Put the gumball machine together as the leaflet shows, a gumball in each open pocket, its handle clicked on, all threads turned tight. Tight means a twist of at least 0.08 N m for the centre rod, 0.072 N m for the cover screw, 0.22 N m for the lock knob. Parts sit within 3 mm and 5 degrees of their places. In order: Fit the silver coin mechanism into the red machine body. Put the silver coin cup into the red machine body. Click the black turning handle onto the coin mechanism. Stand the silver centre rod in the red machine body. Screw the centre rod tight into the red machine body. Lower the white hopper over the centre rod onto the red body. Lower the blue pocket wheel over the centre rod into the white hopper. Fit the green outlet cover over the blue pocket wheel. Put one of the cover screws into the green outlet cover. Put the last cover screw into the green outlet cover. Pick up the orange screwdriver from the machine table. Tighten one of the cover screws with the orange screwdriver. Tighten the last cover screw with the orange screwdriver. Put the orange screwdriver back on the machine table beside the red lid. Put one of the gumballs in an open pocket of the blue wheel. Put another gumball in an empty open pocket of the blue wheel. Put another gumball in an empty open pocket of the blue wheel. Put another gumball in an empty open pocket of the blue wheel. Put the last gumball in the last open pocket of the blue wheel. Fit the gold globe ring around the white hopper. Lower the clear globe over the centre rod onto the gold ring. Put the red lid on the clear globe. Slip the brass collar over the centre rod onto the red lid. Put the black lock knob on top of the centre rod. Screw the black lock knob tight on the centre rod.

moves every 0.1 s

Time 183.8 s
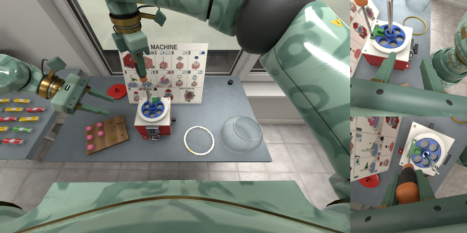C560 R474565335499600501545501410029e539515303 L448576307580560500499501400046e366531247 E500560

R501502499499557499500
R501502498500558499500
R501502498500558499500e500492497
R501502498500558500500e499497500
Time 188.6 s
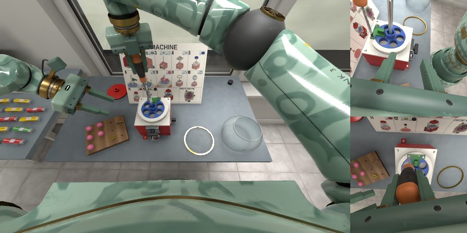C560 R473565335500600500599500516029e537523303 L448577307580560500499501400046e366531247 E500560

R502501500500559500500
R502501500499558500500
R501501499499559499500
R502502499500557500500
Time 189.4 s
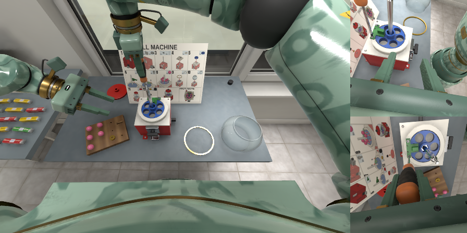C560 R474565335499600500505500400029e540512302 L448577307580560500499501400046e366531247 E500560

R500502498500558499500e497492497
R500502498500558499500e499497498
R501502499500557500500e500501501
R501502499500558500500e501502501
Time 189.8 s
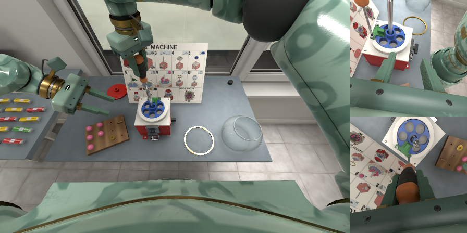C560 R474565334500600501429500429029e539510302 L448577307580560500499501400046e367531247 E500560

R500502499500558500500e500501500
R500502499499558499500e498501499
R500502500499558499500e497501499
R500502499500554499500e498500499
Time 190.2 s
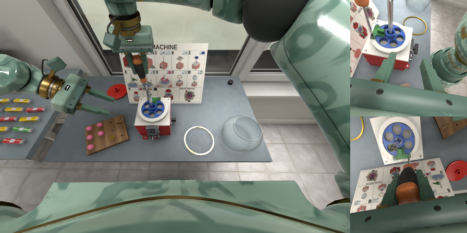C560 R474565334499600500400499505029e539510301 L448576307580560500499501400046e367531247 E500560

R500502499500535499500
hold
R501502500500502499500
hold
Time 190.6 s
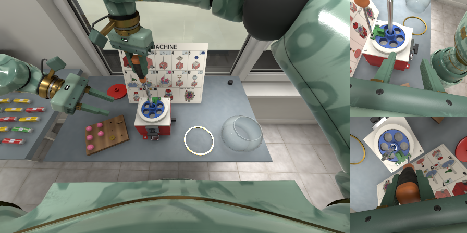C560 R473565334499600500407499536029e539509301 L448576307580560500499501400046e366531247 E500560

hold
R501498500500492499500
R501495500500483499500
R502495500501466499500
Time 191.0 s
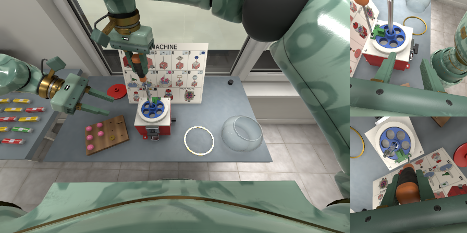C560 R474564334500600500402500520029e539509301 L448576307580560500499501400046e367531246 E500560

R502497499501451499500
R501499499500443500500
R501500500500442500500
R501500501500443500500
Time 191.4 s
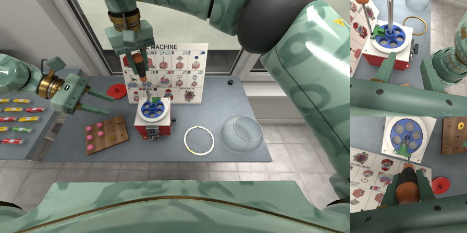C560 R474563334500600500418500443029e540515303 L448576307580560500499501400046e366531246 E500560

R501499501500442499500
R500499501501442499500
R500499501501442500500
R500499501500442500500
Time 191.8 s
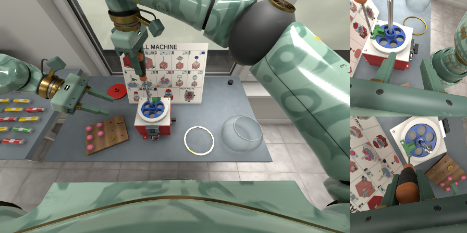C560 R474563334500600500476500403029e539521304 L448576307580560500499501400046e367531247 E500560

R500500501500442499500
R499500500501442499500
R499499500501442500500
R499499500501442500500e496509499
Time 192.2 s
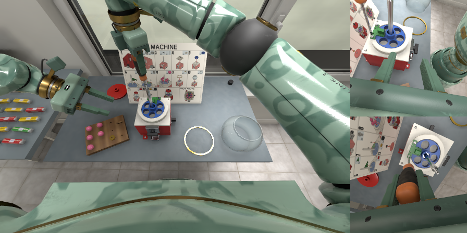C560 R474563335500600500565500424029e537527303 L448576307580560500499501400046e366531247 E500560

R499500500500442500500e498503499
R499499500500443500500e499499499
R499499499501443500500e499500500
R499499499501442500500e499501500
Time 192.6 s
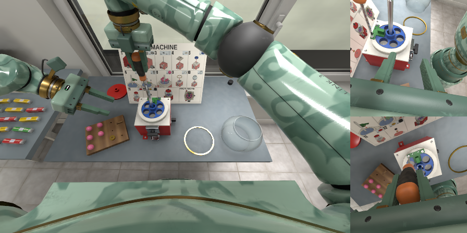C560 R473564335500600501600500497029e536528303 L448577307580560500499501400046e367531247 E500560

R499500499501442500500e498500501
R499499499500443500500e500499500
R500499498500443500500e501500500
R500499498500442499500e499500499
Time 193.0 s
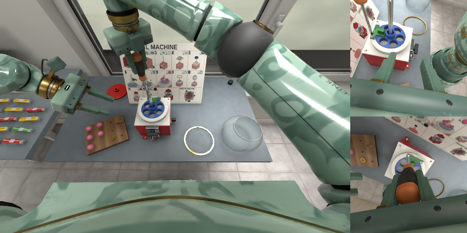C560 R473564334500600500570500571029e535528303 L448576307580560500499501400046e366531247 E500560

R500500498501445499500e500499500
R500499499500465500500
R500499499500487500500
hold
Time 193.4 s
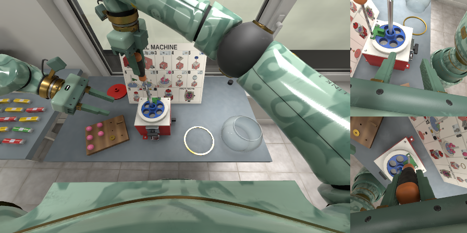C560 R473564334500600500535499594029e535528303 L448577307580560500499501400046e366531247 E500560

R500500499500499500500
hold
R501499500
R501499500500502500500
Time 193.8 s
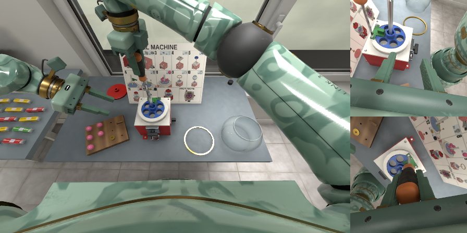C560 R473564334500600500535500594029e535528303 L448577307580560500499501400046e366531247 E500560

R500503500500507500500
R500506500500516500500
R500505500500533500500
R501502500500548500500
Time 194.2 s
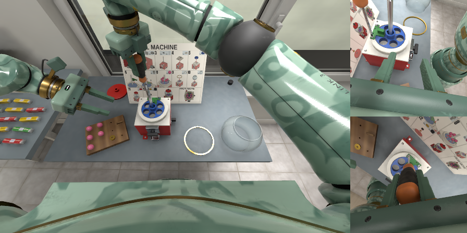C560 R473565334500600500564500577029e536528303 L448577307580560500499501400046e366531247 E500560

R501502500500556500500
R502502501500558500500
R501502501500557500500
R502502501499557500500e502483500
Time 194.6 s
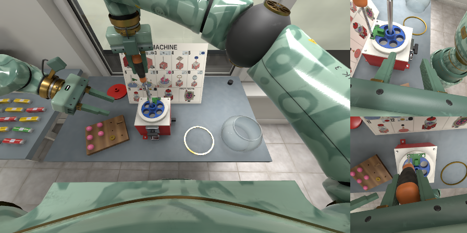C560 R473565335500600500599500516029e538522304 L448577307580560500499501400046e366531247 E500560

R502502500500559500500
R502502500500558499500
R501502499500559499500
R501502499500558499500
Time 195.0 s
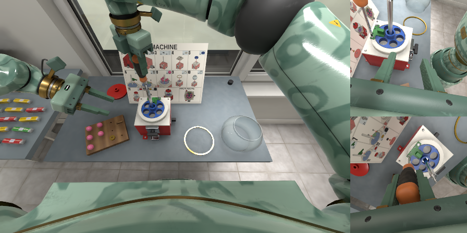C560 R474565335500600500571501429029e539515303 L448576307580560500499501400046e366531247 E500560

R502502499500558499500
R502502499500558500500
R502502499500558500500
R501502499500558499500e499496498
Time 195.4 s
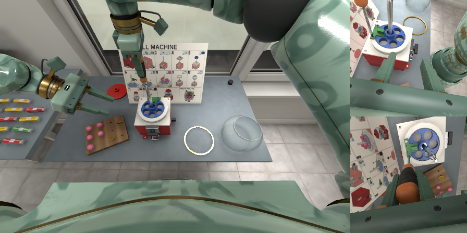C560 R474565334499600501495500400029e539510302 L448576307580560500499501400046e366531247 E500560

R501502499499558499500
R501502499500558499500e499499499
R500502498500558499500e500503500
R500502498500558499500e498504501
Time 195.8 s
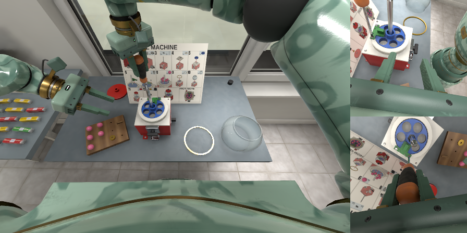C560 R474565334500600500422500437029e539509302 L448576307580560500499501400046e366531247 E500560

R500502499500558500500e500500500
R500502499500558500500e500498499
R500502499500559500500e498500500
R500502500500554499500e498503500
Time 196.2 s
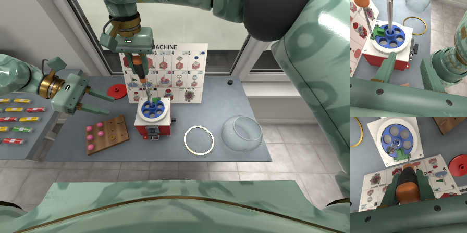C560 R473565334499600500401499514029e539509301 L448577307580560500499501400046e367531247 E500560

R500502500500534499500
R501502500500514499500
hold
hold
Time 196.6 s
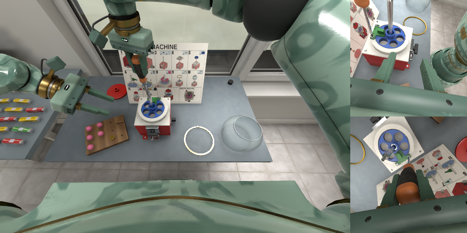C560 R473565334499600500406499535029e539509301 L448576307580560500499501400046e366531247 E500560

R501499500500492499500
R501496500500483499500
R502495499501466499500
R502496499501452499500
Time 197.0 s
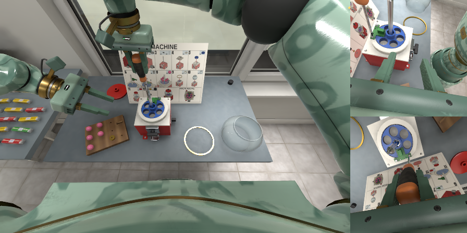C560 R474563333500600501400500502029e539510302 L448576307580560500499501400046e366531246 E500560

R501499500500444500500
R501500501500442500500
R501500501501442500500
R501499500501442499500
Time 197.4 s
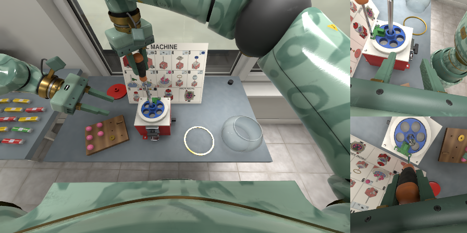C560 R474564334500600501432500427029e540517303 L448576307580560500499501400046e366531246 E500560

R500499500500443499500
R500499501500442499500
R500500501500443500500
R500500501501442500500
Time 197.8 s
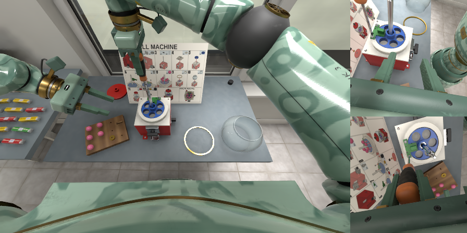C560 R474564334500600500507500400029e538523304 L448576307580560500499501400046e366531246 E500560

R499499500501442500500
R499499500501442500500
R499499501501442499500e495508498
R499500500500442499500e497502498
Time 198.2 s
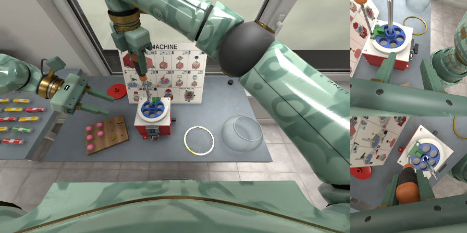C560 R474563335501600500579500439029e536528303 L448576307580560500499501400046e366531246 E500560

R499499499500442500500e498501499
R499499499501442500500e499501500
R499499499501442500500e500500500
R499500499500442500500e500499500
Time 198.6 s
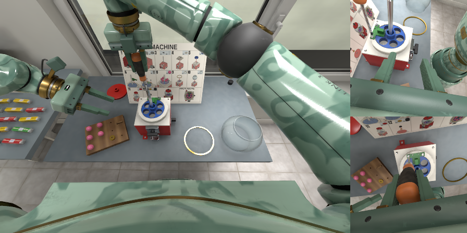C560 R473564335500600501598500518029e535528303 L448576307580560500499501400046e366531247 E500560

R499500499500443500500e499500500
R500499499501443500500e499499501
R500499498501442500500e500499501
R500499498500446500500e500500500
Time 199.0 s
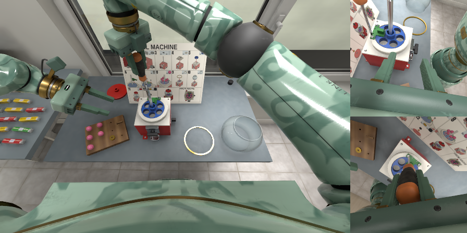C560 R473564334500600501554499584029e536528303 L448576307580560500499501400046e366531247 E500560

R500499499500465500500
hold
R500500499500498500500
hold
R500500499500501500500
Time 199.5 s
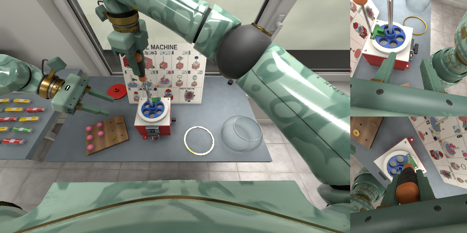C560 R473564334500600500535500594029e535529303 L448577307580560500499501400046e367531247 E500560

R501502500500507500500
R501505500500516500500
R501505500500533500500
R501503500500548499500
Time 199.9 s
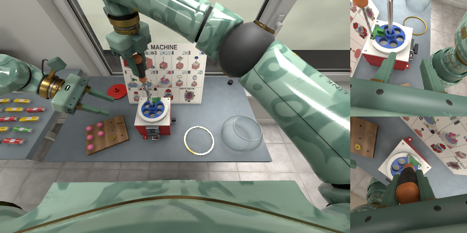C560 R473565335499600501564500577029e536528304 L448577307580560500499501400046e366531247 E500560

R501503501499556499500
R501502501499558500500
R502502500500558500500
R502502500500559500500
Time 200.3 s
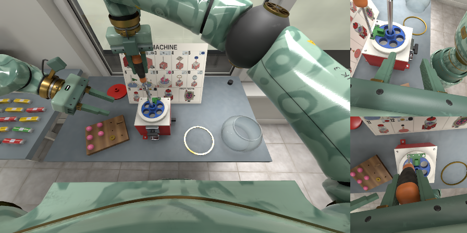C560 R473565335499600501600501505029e538523304 L448577307580560500499501400046e366531247 E500560

R502502500499558500500
R501502500499556499500
R501502500499548499500e500485497
R501502499500540499500
